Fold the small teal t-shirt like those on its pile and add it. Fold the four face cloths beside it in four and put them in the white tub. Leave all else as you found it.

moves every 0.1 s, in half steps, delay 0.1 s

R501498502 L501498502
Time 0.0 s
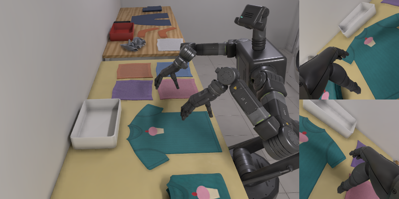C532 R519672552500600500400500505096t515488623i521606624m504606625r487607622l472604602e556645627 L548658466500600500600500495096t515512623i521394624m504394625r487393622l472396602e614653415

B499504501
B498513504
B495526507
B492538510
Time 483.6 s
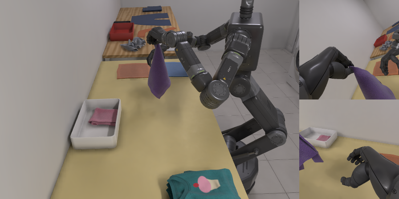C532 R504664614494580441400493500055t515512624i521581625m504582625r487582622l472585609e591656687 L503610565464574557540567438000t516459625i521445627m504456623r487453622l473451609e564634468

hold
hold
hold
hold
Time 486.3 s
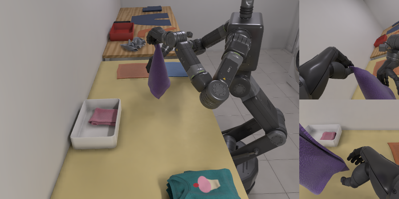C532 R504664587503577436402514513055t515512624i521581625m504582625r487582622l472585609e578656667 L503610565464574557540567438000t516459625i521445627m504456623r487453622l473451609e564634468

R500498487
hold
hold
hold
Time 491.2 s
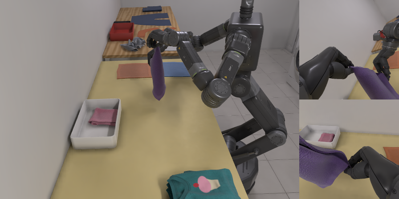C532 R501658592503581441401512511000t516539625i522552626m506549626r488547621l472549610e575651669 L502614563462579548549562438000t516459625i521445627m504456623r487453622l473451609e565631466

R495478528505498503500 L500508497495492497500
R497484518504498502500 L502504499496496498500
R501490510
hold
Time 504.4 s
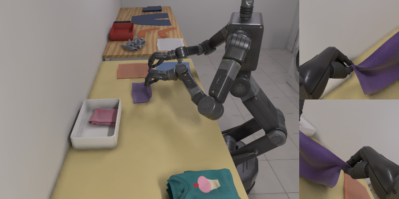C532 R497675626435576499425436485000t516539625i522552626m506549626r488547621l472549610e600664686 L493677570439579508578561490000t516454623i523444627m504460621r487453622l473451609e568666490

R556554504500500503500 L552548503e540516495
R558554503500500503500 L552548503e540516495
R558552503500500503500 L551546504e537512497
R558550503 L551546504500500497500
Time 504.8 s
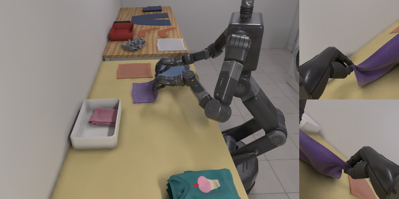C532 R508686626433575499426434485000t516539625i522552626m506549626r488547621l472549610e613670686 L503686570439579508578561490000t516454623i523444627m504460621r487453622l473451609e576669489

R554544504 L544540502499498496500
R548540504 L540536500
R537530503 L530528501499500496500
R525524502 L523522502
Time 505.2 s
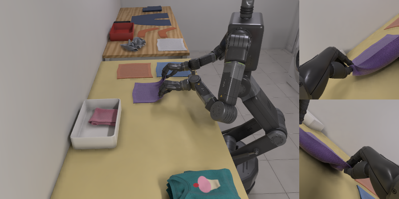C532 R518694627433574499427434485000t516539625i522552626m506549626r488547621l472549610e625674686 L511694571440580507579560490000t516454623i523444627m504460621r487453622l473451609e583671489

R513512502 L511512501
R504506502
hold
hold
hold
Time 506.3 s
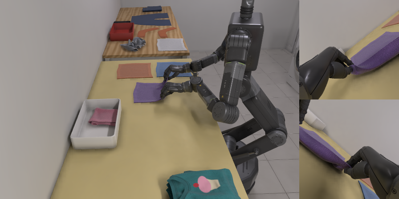C532 R521697627433574499427434485000t516539625i522552626m506549626r488547621l472549610e629675685 L514697571442581508580559490000t516454623i523444627m504460621r487453622l473451609e585672488

hold
hold
Rt504536481i497479490m499490494r499502501l500501500 Lt504471484i496526489m500500499r500499500l499499500
Rt502519491i498492496m499501497r499509501l499506500 Lt502489493i498510496m499491502r500492500l498492501
Rt500497498i499509500m499510499r500513501l499518501 Lt500510500i498497498m498480504r499486500l499484501
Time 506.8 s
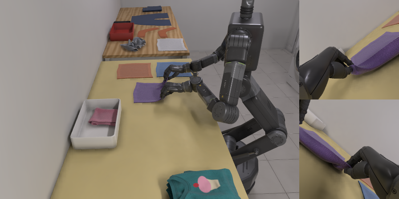C532 R521697627433574499427434485000t516539625i522552626m506549626r488547621l472549610e629675685 L514697571442581508580559490000t516454623i523444627m504460621r487453622l473451609e585672488

Rt500489499i500513500m501517501r500515500l500520501 Lt500518501i498495497m500476504r500485500l500483500
Rt500487500i500516500m501516501l501513500 Lt500521502i498490497m500480504
Ri500509499m500510501r500507500 Lt500517502m501490502r501493500l501495499
Rt500496501i500502499m500503500l501500499 Lt500505501i500494501m500496501
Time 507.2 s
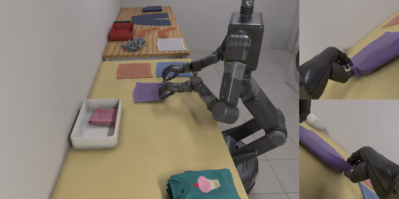C532 R521697627433574499427434485017t515532624i521564626m504563625r487563622l472568611e629675685 L514697571442581508580559490014t515468624i521439625m504438625r487438622l472434610e585672488

Rm500499500r500502500 Li500498501
Ri500498500 Lt500497500i500500501m500499500
Rt500501500 Lt500498500i500502500
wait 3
R507502502500500494500 L511502504499500496500
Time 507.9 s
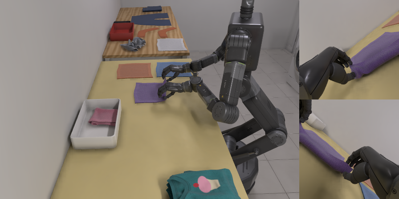C532 R521697627433574499427434485022t515528625i521565625m504566625r487566622l473568610e629675685 L514697571442581508580559490022t515472625i521434625m504435626r488434622l472432609e585672488

R517504501502500487500 L525504505498500489500
R528502502503498482500e491478529 L541504507497500484500
R535500504502498477500 L547500509496502480500
R541494505504496473500 L553496510496504477500
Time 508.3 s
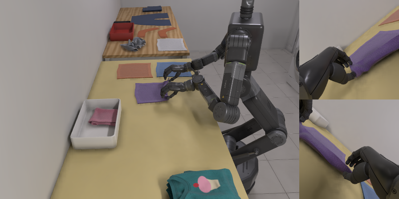C532 R524698627438579500422439484022t515528625i521565625m504566625r487566622l473568610e628673688 L519698571447584507584554489022t515472625i521434625m504435625r488434622l472432609e586672489

R541488502502494472500 L550490510496506477500e498500501
R523474502501494470500 L531480508496504477500
R500466500501496470500 L505468506495504475500
R478456495501496470500 L485454507496502474500
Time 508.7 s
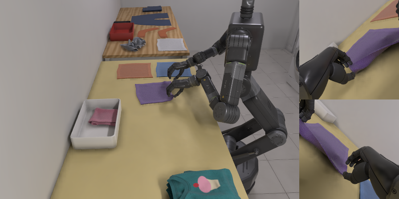C532 R532695628456590499412457481022t515528625i521565625m504565625r487566622l473568610e625667695 L529695573462592506591538485022t515472625i521434625m504435625r488434622l472432609e586673490

R469450492501494470500 L478446505496502474500
R465448490501494470500 L477446504495502475500
R465454490501494473500 L477452504496502477500
R462462490502496477500 L474460504497502481500
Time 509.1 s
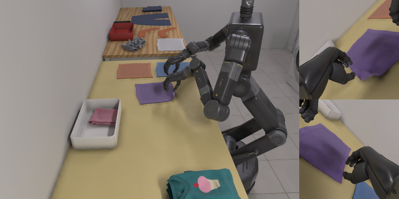C532 R527686626475597499406476477022t515528625i521565625m504565625r487566622l473568610e609660696 L525686574479598503596521483022t515472625i521434625m504434626r488434622l472432609e576674495

R458468491500496482500e434466488 L467466502497502484500
R450470490500496484500 L460472503497502487500
R445472491501496486500 L454474502498502489500e452484520
R445478491501496486500 L454480502498500491500e456484516
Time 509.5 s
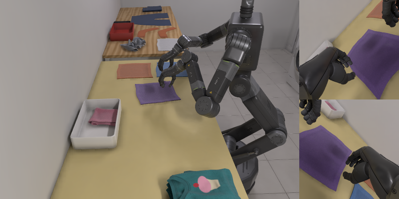C532 R520680624487599499404487474022t515528625i521565625m504565625r487566622l473568610e596654693 L520680574489599502598511481022t515472625i521434625m504434626r488434622l472432609e567672502

R448482492501496489500 L456482501498500491500
R457488492501496492500 L464488501499500493500
R468492496500498494500 L473492502499502496500
R483496499 L487494503
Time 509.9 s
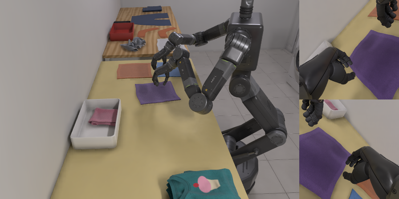C532 R509677622496600500404496471022t515528625i521565625m504565625r487566622l473568610e585649688 L511677575496600501598504481022t515472625i521434625m504434626r488434622l472432609e559669505

L498496501500500500500
hold
hold
hold
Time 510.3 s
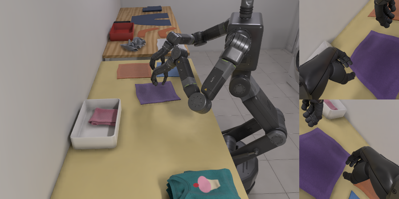C532 R507677622497600500404497471022t515528625i521565625m504565625r487566622l473568610e583648686 L510676575496600501598504480022t515472625i521434625m504434626r488434622l472432609e558669505

hold
hold
R506498500 L504498502
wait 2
L503498500
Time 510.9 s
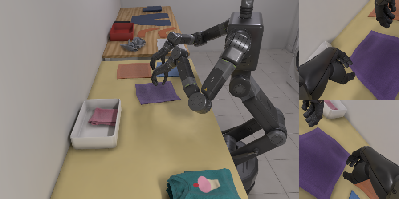C532 R508677622496600500404497471022t515528625i521565625m504565625r487566622l473568610e584648687 L510677575496600501598504480022t515472625i521434625m504434626r488434622l472432609e558669506

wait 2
R496504498500498500500t500495500i500505500m500505500r500505500l500505500 L500506500499498498500t500506500i500495500m500495500r500495500l500494500
R489512496499496498500t500489500i500511500m500511500r500511500l500511500 L497514500499496498500t500511500i500489500m500489500r500489500l500489500
R482524494500494497500t500487500i500513500m500513500r500511500l500513500 L494524500500494497500t500513500i500487500m500487500r500489500l500487500
R479530494500492497500r500509500 L492528499500492497500r500491500
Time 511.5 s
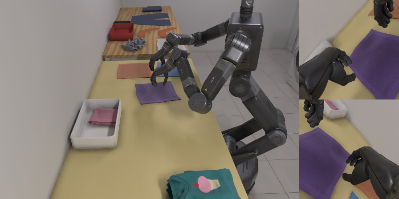C532 R506678622497600500405497470036t515522625i521572625m504572625r487573622l472575610e583648686 L509679575497600500598503482036t515478625i521427625m504428626r487427622l472425609e558669506

R478534493500490497500 L492534499500490497500r500495500
R479534494500490497500 L493536501500490497500
R485536495500490497500 L497536503500492497500l500499500
R488538495500492500500 L500538503499492498500
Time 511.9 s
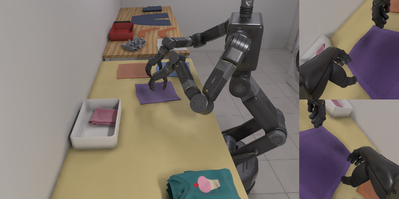C532 R502685620500600500407499464049t515515625i521579625m504579626r487579622l472581610e581649683 L508685575499600500599501488049t515485625i521421625m504421626r487421622l472419609e561671506

R490540495500494500500 L501540502500492500500
R493538495500494500500 L503540500500494500500
R495536497 L503536500500496500500
R497532497500496500500 L501532502500496500500
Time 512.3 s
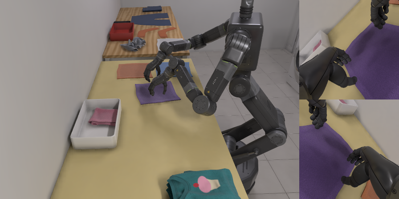C532 R499694619501600500409500459049t515515625i521579625m504579626r487579622l472581610e581651680 L508694575501600500600499493050t515485625i521421625m504421626r487420622l472418609e564674507

R499526498 L503526503
R502518499 L503518503
R501510502500498503500 L501508502
L501502502498498501500
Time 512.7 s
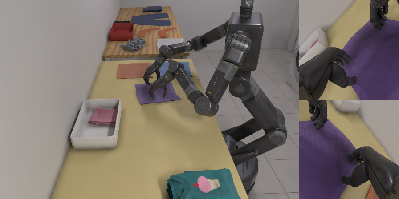C532 R499699619501600500409501458049t515515625i521579625m504579626r487579622l472581610e582653678 L508699575501600500600499495050t515485625i521421625m504421626r487420622l472418609e567675507

R503498500500500500500
hold
hold
R501502502 L502502499
R501510502 L503510500
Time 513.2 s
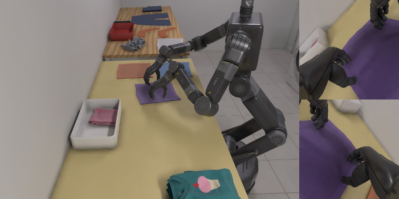C532 R499699619500600500410500457049t515515625i521579625m504579626r487579622l472581610e582654678 L507700575500600499600500495050t515485625i521421625m504421626r487420622l472418609e567675507

R503516500 L503516500
R502516499 L503516500
R500514500 L500512500
R501510502 L500510500
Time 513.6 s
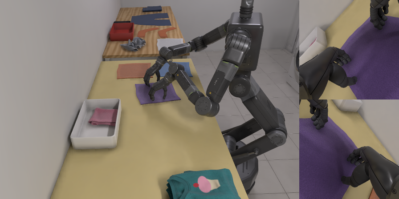C532 R499702619500600500410500457049t515515625i521579625m504579626r487579622l472581610e582655678 L508702575500600499600500495050t515485625i521421625m504421626r487420622l472418609e568676507

R501510502i500501500 L503510500
Rm500501500
R501508502
Rm500502500 L500508500t500501500
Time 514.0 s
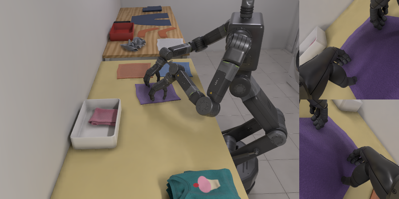C532 R499703619500600500410500457049t514514625i521579625m504579625r487579622l472581610e582655677 L508703575500600500600500496049t515485624i521421625m504421625r487420622l472418609e568676507

Rt501500500
Rm500502501
Li501499500
Lm501499500
Rt501501500i500502501
Rt501503500i500498501m500498501r500497500l500499500 Lt500497500i500502500m500502500r500503500l500503500
Rt501505500i500495500m500495500r500495500l500497500 Lt500495500i500505500m500504500r500505500l500505500
Ri500494500r500494500 Lr500505500l500505500
R503510503t500505500i500494500m500495500r500494500l500497500 L503506500i500505500m500504500r500505500l500505500
Rt500505500i500494500m500495500r500494500l500497500 Lt500495500i500505500m500504500r500505500l500505500
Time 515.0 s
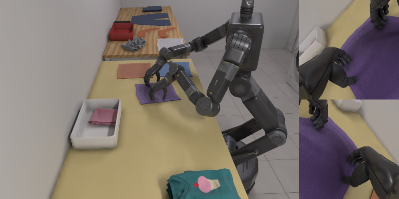C532 R499703618499600500410499457044t515516624i521576626m504576625r487575622l472579610e582655677 L507703575500600500600500496046t515484624i521424625m504424625r487424622l472422609e568676507

Ri500494500m500495500r500494500l500497500 Lm500504500r500505500l500505500
Rt500505500i500493500m500495500r500494500l500497500 L500508500t500495500i500504500m500504500r500505500l500505500
Rt500505500i500493500m500495500r500494500l500496500 Lt500495500i500504500m500504501r500505500l500505500
Rt500505500i500493499m500495500r500494500 Lt501495500i500504500m500504501r500505500l500505500
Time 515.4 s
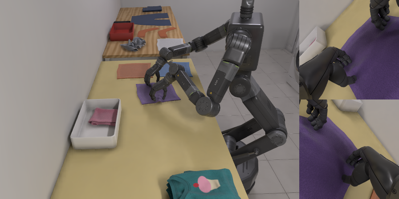C532 R499703618500600500410499457036t515519625i521570626m504570625r487568622l472576610e582655677 L508703575500600500600500495039t514482625i521428625m504428625r487430622l472428609e568676507

Rt500506500i500493499m500495500r500494500l500496500 Lt501494500i500504500m500504500r500505500l500505500
R503508503t500506499i500493499m500495500r500494500l500496500 Lt501494500i500505500m500505500r500505500l501505500
Rt500506500i500495500m500496500r500494500l500495500 L502506499t501494500m500505500r500506500l501505500
Rt501506500i500495500m500496500r500494499l500495500 Lt500493500i500505500m500505500r500506500l500505500
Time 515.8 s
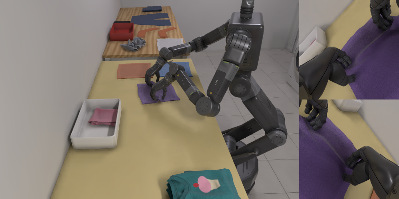C532 R499703618500600500410500457027t514522625i521563625m504565625r487561622l472572610e582655677 L508703575500600500600500495032t514479625i521431625m504432625r487435622l472434609e568676507

Rt501505500i500495500m500496500r500494499l500495500 L500508500500500500500t500493500i500505500m500505500r500506500l500505500
R501510504t501507500i500494500m500496501r500494500l500494500 Lt500493500i500505500m500505500r500506500l500505500
Rt500507500i500494500m500496501r500495500l500494500 Lt501493499i499505500m500505500r500506500l500505500
Rt500507500i500494500m500495500r500495500l500494500 Lt501492499i499505500m500505500r500506500l500505500
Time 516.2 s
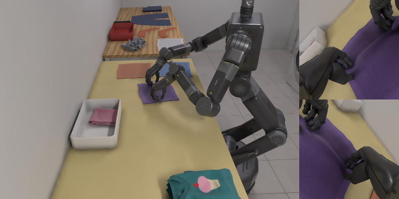C532 R499703618500600500410500457016t515528625i521558626m504559625r487553622l472565610e582655677 L508703576500600500600500495020t514473625i522437625m504438625r487443622l472441609e568676507

R501510504t500507499i500493499m500494499r500495500l501494500 Lt501493500i500505500m500505500r500506500l500505500
Rt500509499i500493498m500494499l501494500 Li500506500m500505500r500506499l500505500
R501508504t500504499i499493498m500494500l501494500 Lt500494500i500506500m500505500l500505500
Rm500495500l500494499 Lt500492499i500507499m500506499l500505500
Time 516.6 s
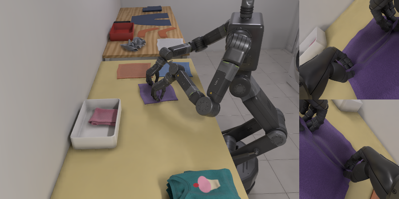C532 R499703618500600499410500457007t515531625i522553626m504555625r487548622l472557610e582655677 L507703576499600500600501495009t515467625i521442626m504443626r487450622l472447609e568676507

Ri499498500m500495500l500494499 Lt500497499i500508499m500506499
R502510506t501510498i499496499m500498499l500495500 Lm500506499r500501500
Rt502525492i499488495m500495497 L503508497i499508498m500502499
Rt504537484i498481491m501492495 Lt501487496m500503498
